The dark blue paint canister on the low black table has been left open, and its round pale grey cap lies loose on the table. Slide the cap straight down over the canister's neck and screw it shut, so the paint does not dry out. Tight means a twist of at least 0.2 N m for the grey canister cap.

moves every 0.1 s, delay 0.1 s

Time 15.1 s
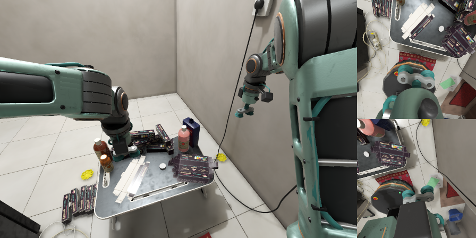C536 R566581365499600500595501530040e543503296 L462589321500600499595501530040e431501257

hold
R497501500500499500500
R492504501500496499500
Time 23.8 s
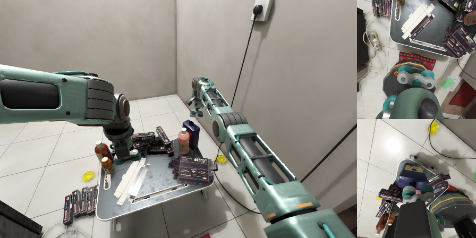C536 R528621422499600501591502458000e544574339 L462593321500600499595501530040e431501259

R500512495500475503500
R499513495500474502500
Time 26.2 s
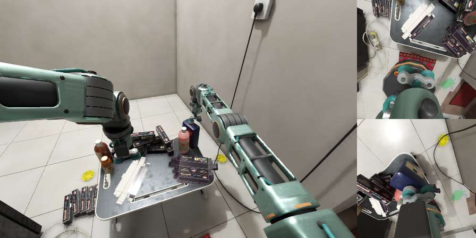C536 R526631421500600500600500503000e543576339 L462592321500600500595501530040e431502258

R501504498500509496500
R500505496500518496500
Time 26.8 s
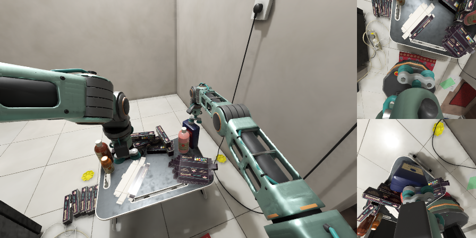C536 R526631418500600501590501456000e541564338 L462592321500600500595501530040e431502259

R495505492498547497500
R494505493497547498500
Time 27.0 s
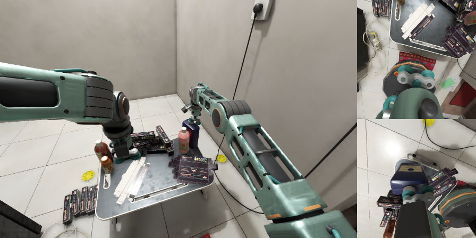C536 R524631417500600501569501427000e540562337 L462592321500600500595501530040e431502259

R493505494498546498500
R492505495497546499500
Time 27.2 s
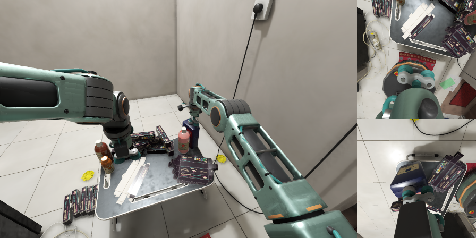C536 R523631416500600500540500408000e538563337 L462592321500600500595501530040e431502259

R492505496497547499500
R492505498497547500500
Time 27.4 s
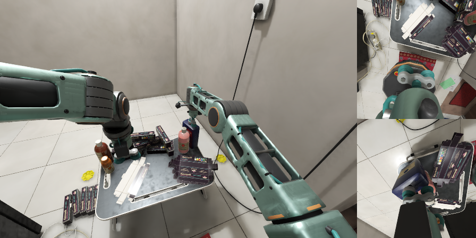C536 R521631415500600500506500400000e536565337 L462592321500600500595501530040e431502259

R492505500497547501500
R492505501498547501500
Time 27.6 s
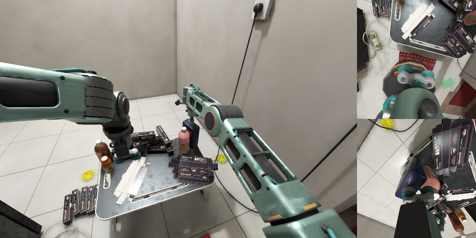C536 R519631415500600500471500404000e533572337 L462592321500600500595501530040e432502258

R492505502498545501500e497521501
R494505502498539502500e504509503
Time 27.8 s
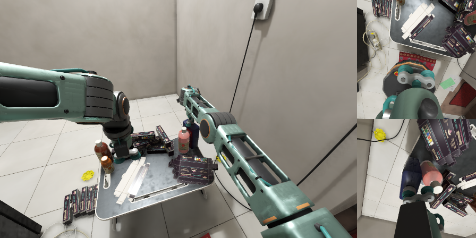C536 R517631416501600501440501420000e531576336 L462592321500600499595501530040e432502258

R496505502498532503500e506507502 Le500500500
R498505502498524503500e505505502
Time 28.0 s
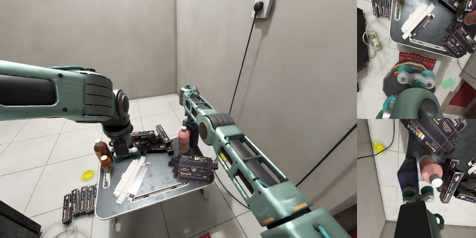C536 R516629417501600501420501440000e532574337 L462589321500600500595500530040e432500257

R499505501498516503500e506502503
Re505502502
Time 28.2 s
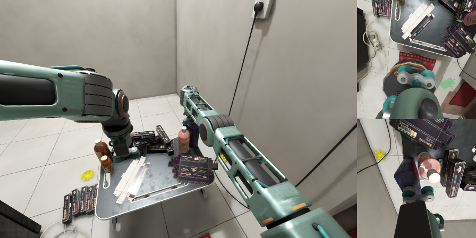C536 R516631418501600501412501453000e532577337 L462591321500600500595501530040e431502258

R500505499498502503500e504502502
Re503503501
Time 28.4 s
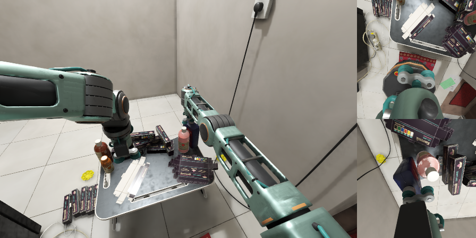C536 R516630418501600501410501456000e532576337 L462591321500600499595501530040e432501258

Re503504501
hold
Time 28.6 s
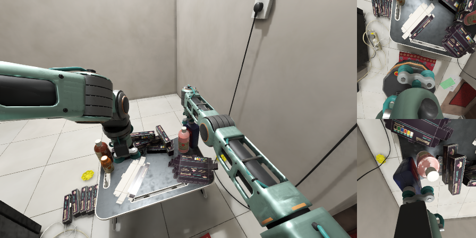C536 R516632418501600501410501456000e532578337 L462592321500600500595500530040e431502258

hold
R499502499499500505530
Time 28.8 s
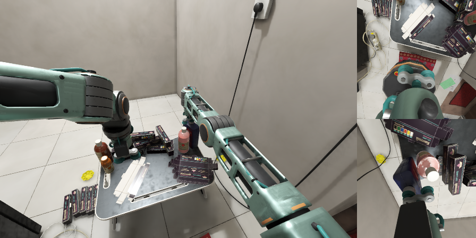C536 R516631418501600501410501456000e532577337 L462591321500600499595501530040e432501258

R498500500499500503500
R498499500499500501500
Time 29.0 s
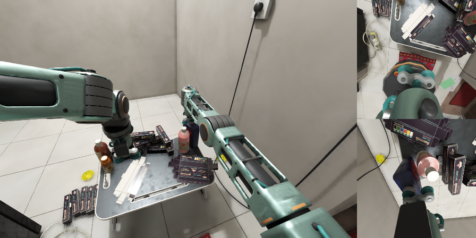C536 R515631417500600501410500456000e532577337 L462591321500600499595501530040e431501258

R499496500499500501500
R501494499499498501500
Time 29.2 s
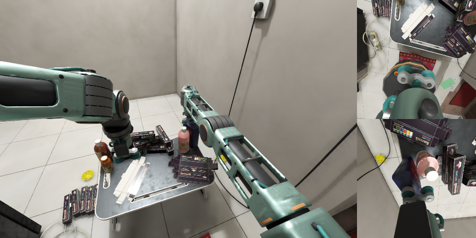C536 R515630417501600500410501456040e532577337 L462591321500600499595501530040e431501258

R502494498500493501500
R502495497500482501500e504475500
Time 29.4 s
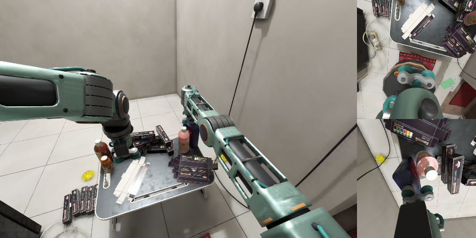C536 R515629417500600500411500454040e532574336 L462591321500600499595501530040e431501258

R503497496500471500500
R506499495500460499500
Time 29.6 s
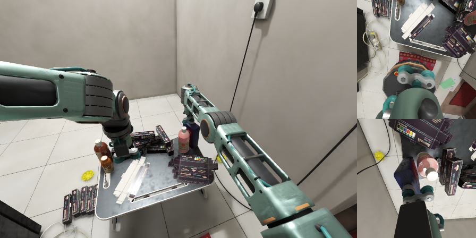C536 R516628416500600500420500440040e534568336 L462591321500600499595501530040e431501258

R508500494500451500500
R510499495499447500500
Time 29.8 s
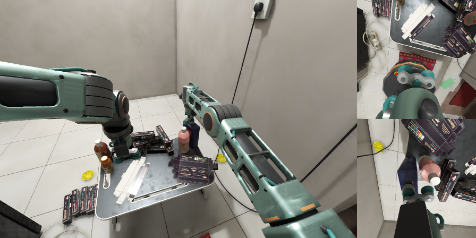C536 R517629415500600500445500416040e536561336 L462592321500600499595501530040e431501258

R511499497500446500500
R511500500500445500500
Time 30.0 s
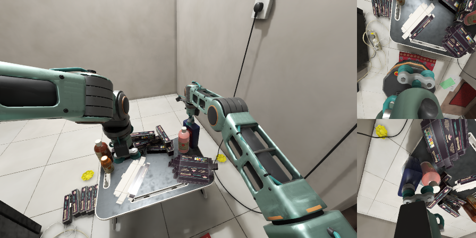C536 R519628414500600500483500401040e538558336 L462591321500600499595501530040e431501258

R511499502500446500500
R511500504499446500500
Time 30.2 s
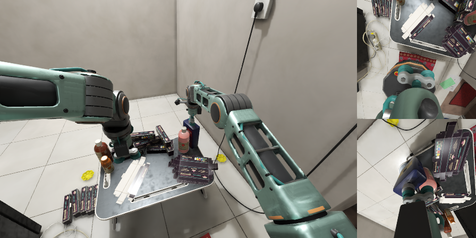C536 R522628414500600500525500403040e539557336 L462591321500600499595501530040e431501258

R509500506499446500500
R507501508500446500500e511525507
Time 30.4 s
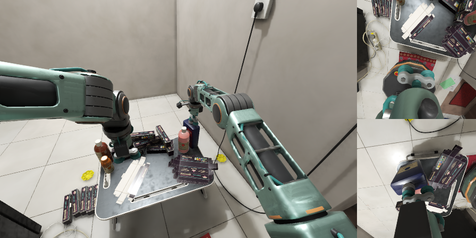C536 R524628415500600500562500421040e541560337 L462591321500600499595501530040e431501258

R506500508500447500500
R505500507499455500500
